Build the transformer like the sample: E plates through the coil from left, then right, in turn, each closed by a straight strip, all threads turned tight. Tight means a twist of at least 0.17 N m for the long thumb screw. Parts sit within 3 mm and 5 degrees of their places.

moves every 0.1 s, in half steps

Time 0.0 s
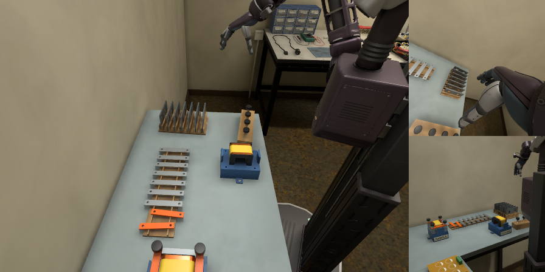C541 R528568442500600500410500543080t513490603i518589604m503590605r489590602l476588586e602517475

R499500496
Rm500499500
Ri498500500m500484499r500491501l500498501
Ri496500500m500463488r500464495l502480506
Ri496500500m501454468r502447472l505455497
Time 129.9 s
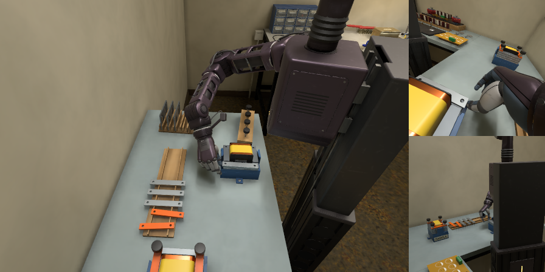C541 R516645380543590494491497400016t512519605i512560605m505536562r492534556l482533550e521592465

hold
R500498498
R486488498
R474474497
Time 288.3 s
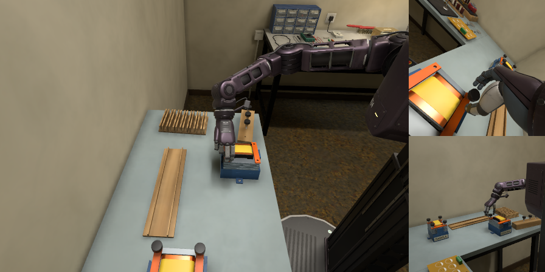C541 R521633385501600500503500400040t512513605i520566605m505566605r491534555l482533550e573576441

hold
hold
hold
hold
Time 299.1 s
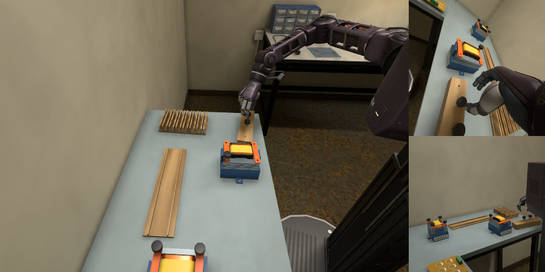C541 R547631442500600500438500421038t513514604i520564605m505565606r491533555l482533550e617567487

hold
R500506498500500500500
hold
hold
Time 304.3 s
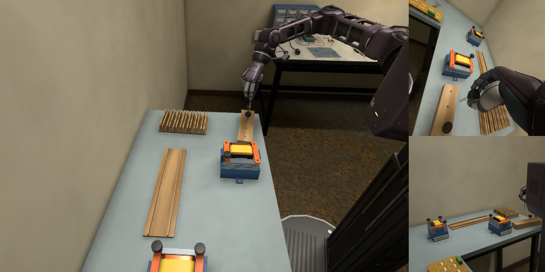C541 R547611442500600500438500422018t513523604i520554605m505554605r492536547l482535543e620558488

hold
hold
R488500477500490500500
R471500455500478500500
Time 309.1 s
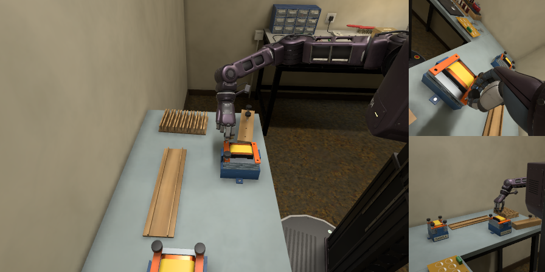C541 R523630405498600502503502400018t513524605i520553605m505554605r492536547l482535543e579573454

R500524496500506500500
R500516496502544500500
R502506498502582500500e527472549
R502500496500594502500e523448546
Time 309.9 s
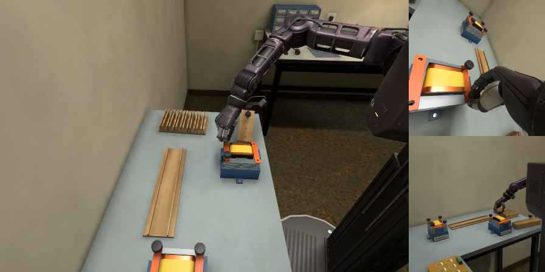C541 R523633405500600503432502427019t511523605i520553605m505555605r492536547l482535543e582560461

Rt500498500i501503500m500503500
Rt501496500i501505500m500505500
Rt501490499i500511500m500511500r500499503l500499503
Rm500508500
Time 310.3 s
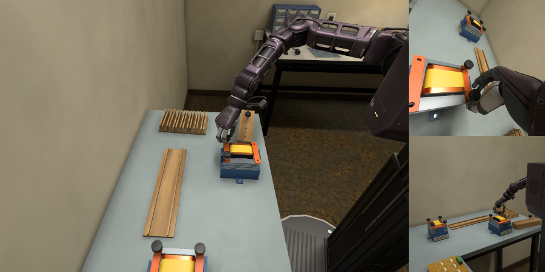C541 R523633405500600503432502427035t512515604i520562605m505563605r492535548l482534544e582559461

Rt501495500r500499506l500498505
Rm501501500r500500504
Rr500500502l500500502
Rr500500502l501500501
Ri500500501l501500501
hold
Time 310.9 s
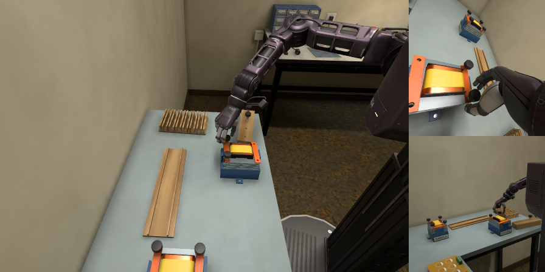C541 R523633405500600503432502427040t513512605i520566605m506566605r492535553l482533548e582559461

Rr500500501l500500501
Rl500500501
R500498498500480500500r500499501e507532507
R500498500498454498500e509570509
R498498502496436498500
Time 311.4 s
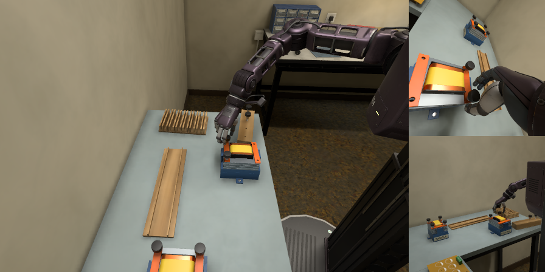C541 R522633405500600503438503422040t513513605i520566606m506566605r492534555l482533550e583565462

R500500500494420499500
R500496498496402500500
R503498494498412502500
R501498494498450502500
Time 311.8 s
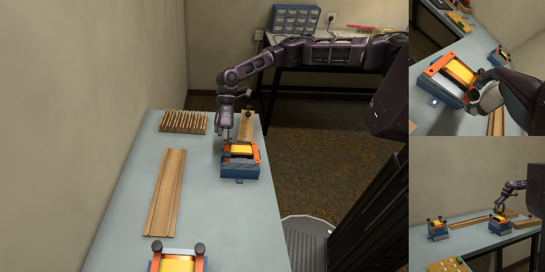C541 R522633405500600499496499400040t513513605i520566606m506566605r492534555l482533550e580576454

hold
hold
R502498500502500500500
hold
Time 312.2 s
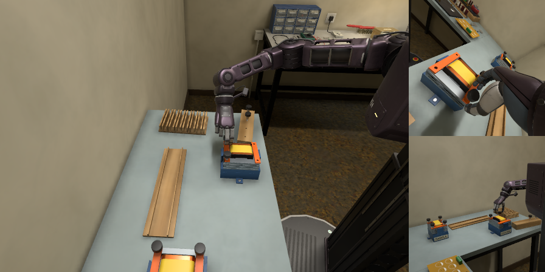C541 R522633405500600499503499400040t513513605i520566606m506566605r492534555l482533550e579577453

hold
hold
hold
R501498510
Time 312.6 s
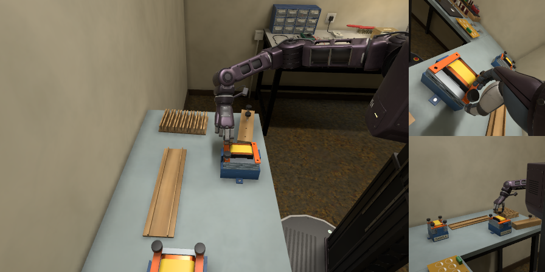C541 R522633405500600500503500400040t513513605i520566606m506566605r492534555l482533550e579577453

R498496518502500502500
R486496520
R473498513e487494475
R471500513e483496470
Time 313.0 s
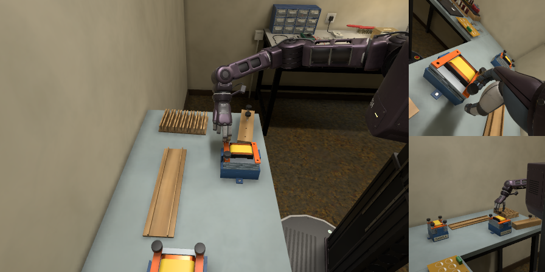C541 R520632409499600500503500400042t513513605i521569606m506566605r492534555l482533550e578576451

R478500520i499496499e488496479
R495500527i499494499
R511500529
R529500525i500492499
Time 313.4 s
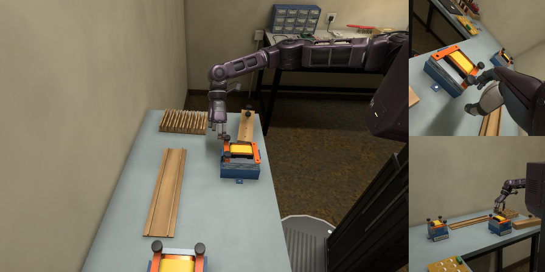C541 R517632413499600500503500400043t513512605i518570605m506566605r492534555l482533550e577576450

R542500518i501492499
R553500507i503494500
R552500493
R540504476i502503501m501503501
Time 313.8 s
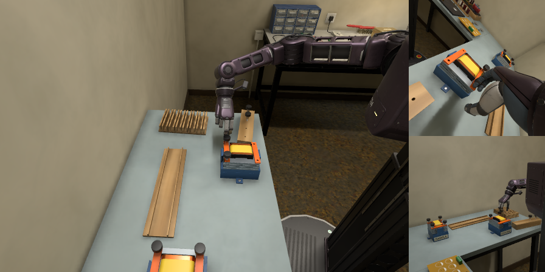C541 R524632416499600500502500400036t513512605i519562605m504560604r492534555l482533550e583575459

R527506467i501504501m502507502
R508506463m501509503
R494506464m501512503
R475504468m500515504
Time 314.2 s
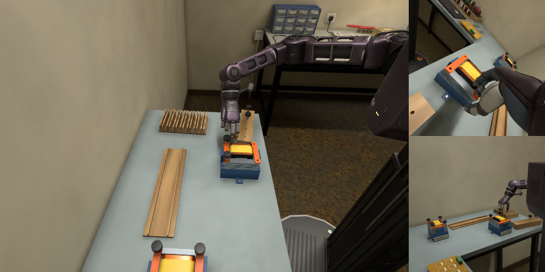C541 R527632411499600500503500400037t513513605i520565606m507559604r492534555l482533550e583576459

R461502478m500514503
R453504491m498509502
R460502502m499499500
R471498515m499494499
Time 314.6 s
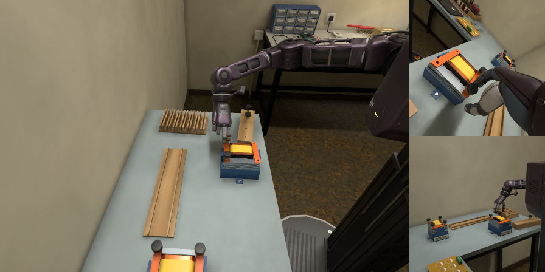C541 R519633408500600500503500400045t513513605i521568606m506573607r492534555l482533550e578577451

R482498522i499497499m499493498
R497500526i499495499e498492502
R511500527i499493499
R527500525
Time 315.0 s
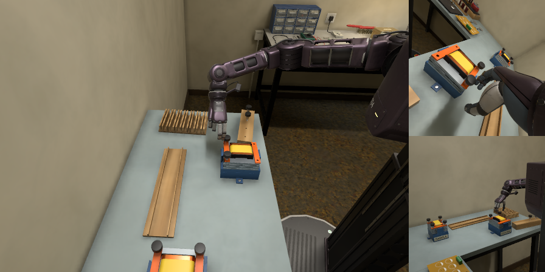C541 R517633413499600500503500400043t513512605i518570605m505566605r492534555l482533550e577576450

R542500518i501491500
R553500505i504493500
R551500491
R540502476i502503500
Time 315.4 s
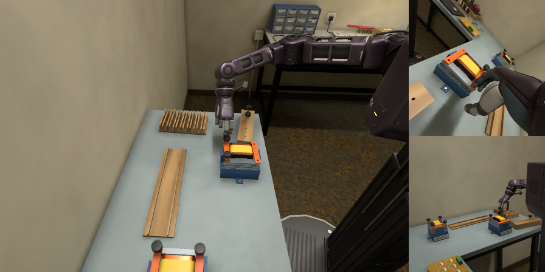C541 R524632416499600500502500400035t513512605i520561605m503560603r492534555l482533550e583575459

R527504467i500504500m502507502
R510506463m502510503
R494506464i500502501m502512504
R477506468m501515504
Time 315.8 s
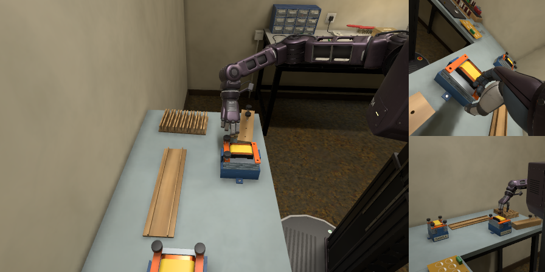C541 R527632411499600500503500400036t513513605i520565605m507558603r492534555l482533550e583575459

R461504476m500515503
R451504489m498511502
R458502502m498501500
R471498515m499495499
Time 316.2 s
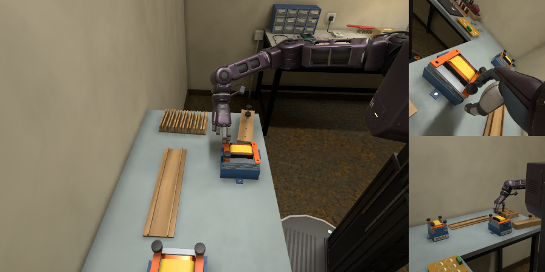C541 R519633408500600500503500400045t513513605i521568606m506573607r492534555l482533550e578576451

R484498522i499497499m499493499
R497498526
R511500529i500494499
R527500525i500493500e522492540
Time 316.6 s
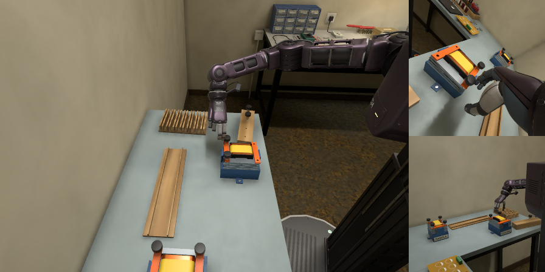C541 R517633413499600500503500400043t513512605i518571605m505566606r492534555l482533550e577577450

R542500518i501492500
R553500505i503493500
R553500490i503499500
R542502476i502502500
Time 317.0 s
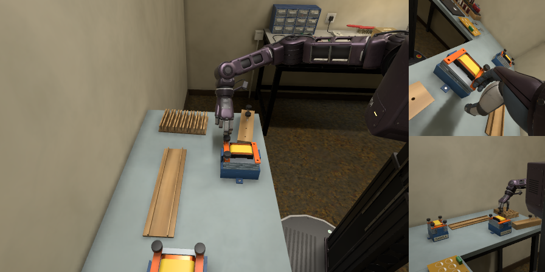C541 R523632416499600500502500400036t513512605i519562605m503561604r492534555l482533550e583575459

R527506467i501504500m501507501
R508506463m502509502
R492506465m501512503
R477504468m501515504
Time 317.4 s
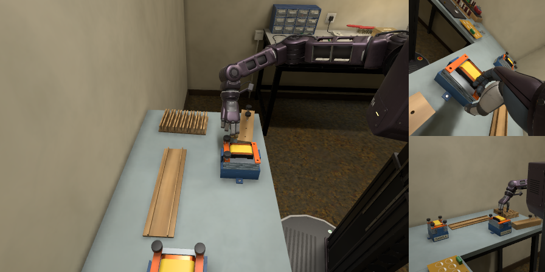C541 R528632412499600500503500400035t513513605i520565605m506557602r492534555l482533550e583576459

R461504476m500516503
R451504489m498512502
R458502502m498501500
R471498515m499495499
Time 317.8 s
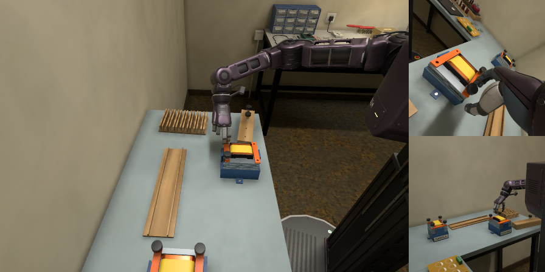C541 R520633408500600500503500400045t513513605i520567605m506573606r492534555l482533550e578577451

R482498522m499493499
R497498526i499496500
R511500529i499494500
R527500525i500493500m500499500e518492538
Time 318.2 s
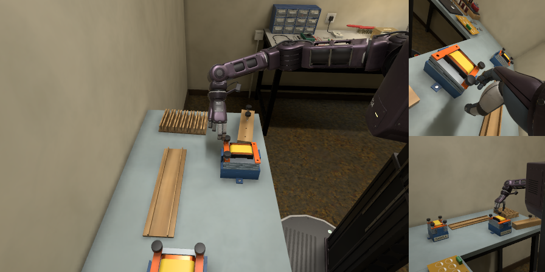C541 R517633413499600500503500400043t513512605i518571605m505567605r492534555l482533550e577577450

R542502518i501491500
R553500507i503491500
R558502496i505494500
R539500488i503501500
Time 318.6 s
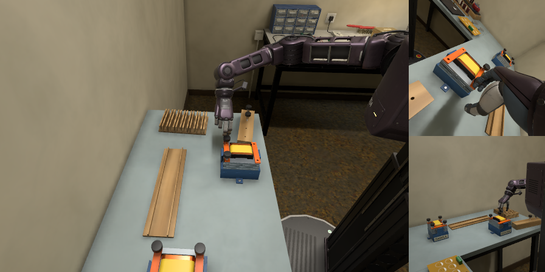C541 R524633416499600500502500400035t513512605i519561605m503560604r492534555l482533550e583575459

Ri501504500m501506502
Rm502508502
Ri500503500m502509502
R503504494m502511502
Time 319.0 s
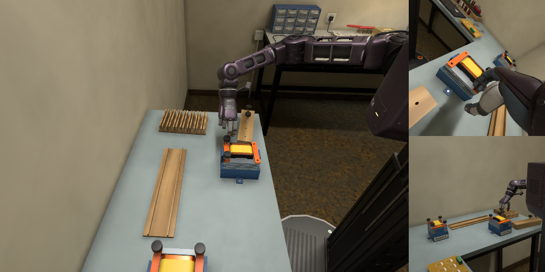C541 R526632415499600500503500400037t513513605i520565605m505559604r492534555l482533550e583575460

Rm501512502
Rm501513502
Rm500513502
R506504483m500513503
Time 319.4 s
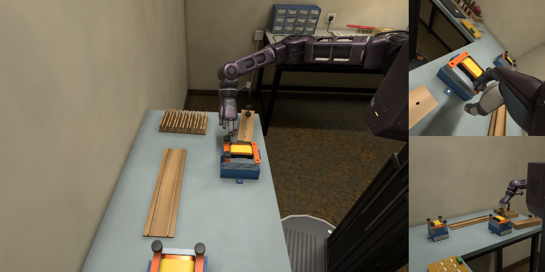C541 R526632415499600500503500400038t513513605i520565605m506562604r492534555l482533550e583575460

R511504473m499514503
R506504465
R494504462m499515502
R477502468m499507500
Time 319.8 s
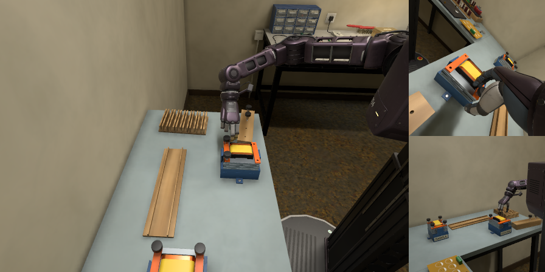C541 R527633410499600500503500400044t513513605i520565605m506574607r492534555l482533550e582576459

R470500481m499497499
R478498482m500491499
R491498475500500500500
R500498478m500495499
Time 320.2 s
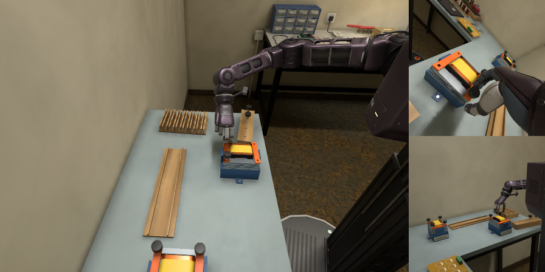C541 R522633406500600500503500400042t513512605i520566605m505568606r492534555l482533550e579576453

hold
Rm500499500
R502498498m500499500
hold
hold
